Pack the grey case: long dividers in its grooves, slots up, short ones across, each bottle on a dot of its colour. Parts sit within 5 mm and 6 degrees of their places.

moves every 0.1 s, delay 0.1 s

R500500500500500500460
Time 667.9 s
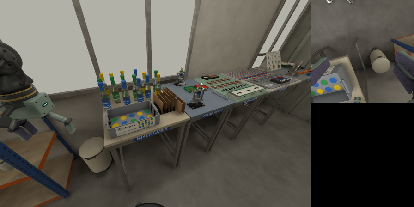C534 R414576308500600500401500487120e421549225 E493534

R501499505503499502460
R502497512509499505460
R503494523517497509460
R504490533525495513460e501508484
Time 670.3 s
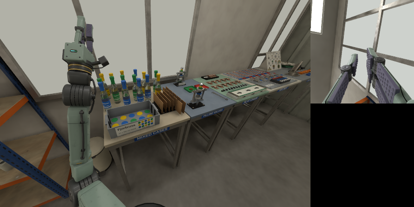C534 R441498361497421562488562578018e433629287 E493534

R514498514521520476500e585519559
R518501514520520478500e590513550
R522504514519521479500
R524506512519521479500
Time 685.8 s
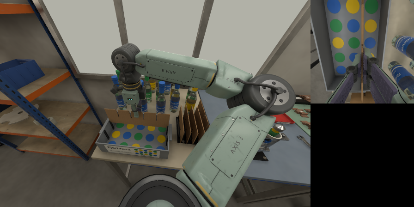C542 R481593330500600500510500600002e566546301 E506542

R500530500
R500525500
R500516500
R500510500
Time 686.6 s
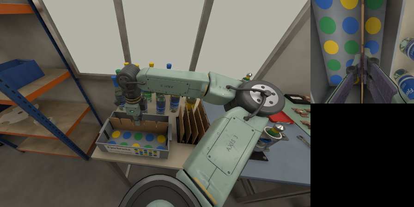C542 R481607330500600501510499599002e567551303 E506542

hold
hold
hold
hold
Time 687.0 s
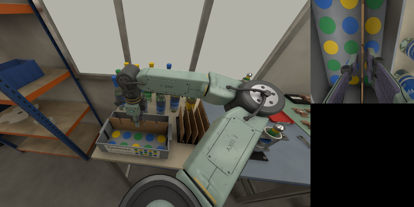C542 R481608330500600501510499599018e567551303 E506542

hold
R500496500
R500490500
R503480500
R508471500500499500500
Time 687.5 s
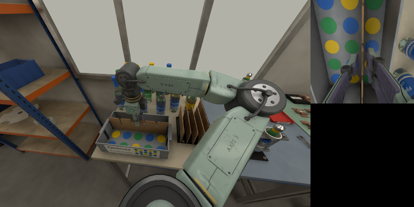C542 R481605330500600501510499599018e567550303 E506542

R519471500499492500500
R534481501499481500500
R547491502500473500500
R555498502500469500500e531519465
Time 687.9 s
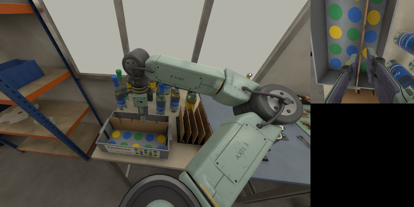C542 R491595330500600501493499600018e572551298 E506542

R558500501500469499500e530509455
R557501500500470499500e524497449
R557501501500469499500e520500452
R558501501500469499500e516501454
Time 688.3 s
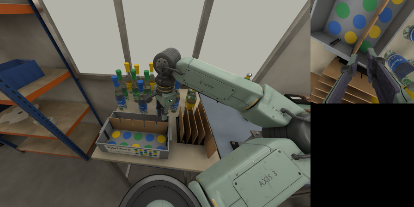C542 R514595331499600501451499587018e584556281 E506542

R558500501499469499500e512500458
R558500501499469499500e508493457
R557500501500469499500e505496463
R558501502500469499500e504499468
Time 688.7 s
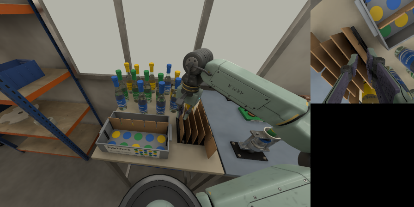C542 R538595331499600500419500559018e590556263 E506542

R555501502500470499500e503502475
R553500501500471499500e501499478
R543500501500476499500e500497483
R530500501500484499500e500498490
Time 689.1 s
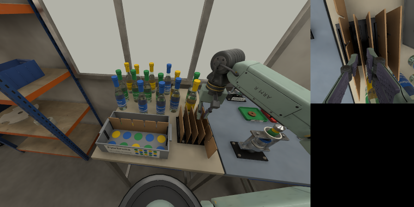C542 R561595332499600500402500522018e591556251 E506542

R516500501500491499500e500499496
hold
R501500500
hold
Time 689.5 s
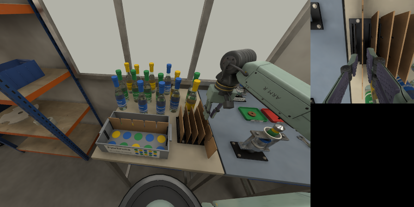C542 R567595332500600500401500510018e591556248 E506542

hold
R500506500500499500500
R500512500
R499520500
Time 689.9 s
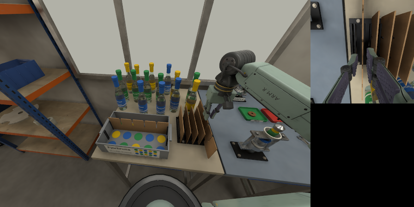C542 R567597332500600500400500510018e591556248 E506542

R499525501
R500523500
R500517500
R500509500
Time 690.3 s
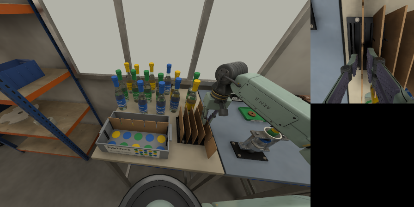C542 R567606332500600500400500509018e593561248 E506542

hold
R500500500
R500499500501500500482
hold
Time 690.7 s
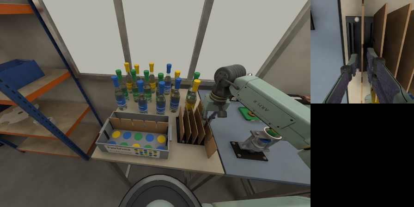C542 R566607332500600500400500509018e593562248 E506542

hold
hold
hold
hold
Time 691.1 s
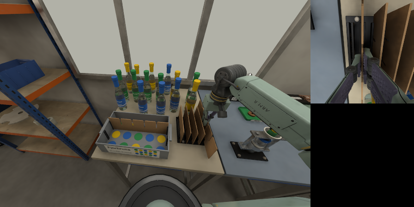C542 R566607332500600501400500509003e593562247 E506542

hold
hold
R500499500
R500493500
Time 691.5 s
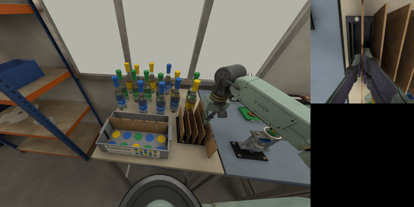C542 R566607332500600501400500509002e593562247 E506542

R500485500
R500473500
R500462500
R500454500499500500500
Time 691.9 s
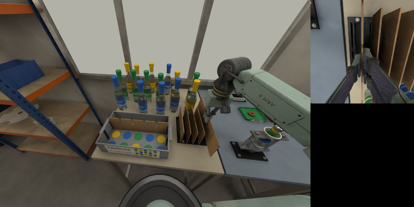C542 R567599332500600501400500510002e592560248 E506542

R499451500
R496458498500502500500e491476503
R491471496500505500500
R480486490500511500500
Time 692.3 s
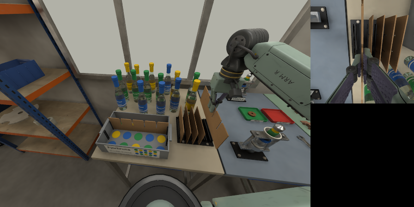C542 R566581332500600501401500512002e589550249 E506542

R470496486499517501500e497492494
R463500483499520501500e499497495
R462500483499520501500e499498498
R461501484500521501500e501503503
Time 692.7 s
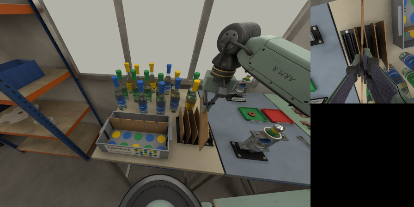C542 R553579326500600500406500534002e588546248 E506542

R461500486500521501500e500501506
R460501489499521501500e500500512
R459500491499521501500e498496514
R459500493500521501500e498497519
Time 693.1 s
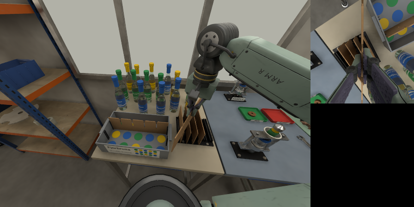C542 R537579320500600500420500560002e587546250 E506542

R459500495500521501500e495493520
R459500497500520502500e494494524
R457500498499521502500e493496530
R459500498499521501500e491494530
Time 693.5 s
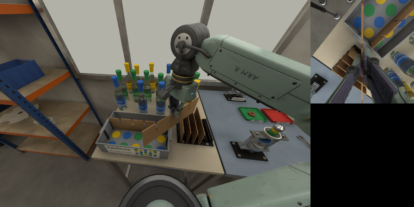C542 R520579318499600500441499581002e585543258 E506542

R459500498500521501500e489492529
R459500498500520501500e488493531
R458501498500521501500e486496536
R458503498500521501500e484498537
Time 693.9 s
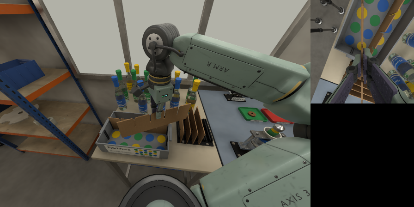C542 R503579317498600500467500595002e580540271 E506542

R460504497500521501500e483499536
R461509495500521501500e483501536
R463513494500520501500e483504535
R472512495500515501500e486508529
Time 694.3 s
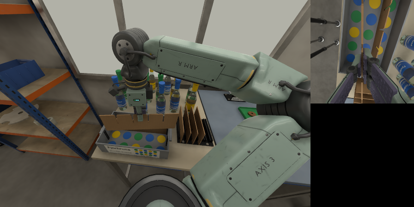C542 R486582315498600500497499600002e573539286 E506542

R482508497500510501500e491510522
R491504498500506501500e496507513
hold
hold
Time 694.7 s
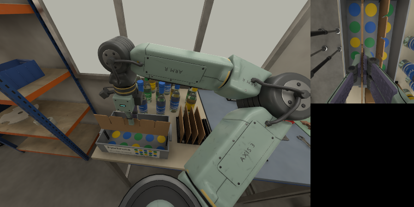C542 R479585314497600501510500599002e568542295 E506542

hold
R501502501
R501504502499500499500
R501506501499500500500
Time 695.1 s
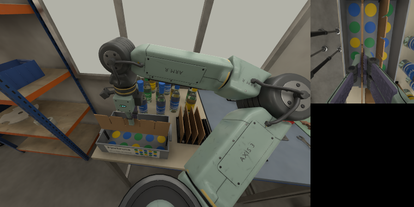C542 R480586314497600501510500599002e568542296 E506542

R501506501
R503505500
R505504499
R503504499500500499500
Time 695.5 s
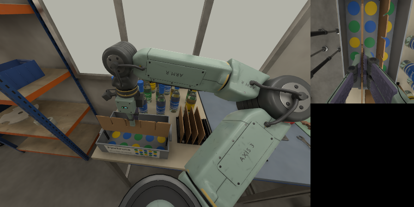C542 R481588315497600500510500599002e569543296 E506542

R501505500500500498500
R500506500500500497500e495500506
R500508500500500497500e495506510
R500512500499500497500e495513515
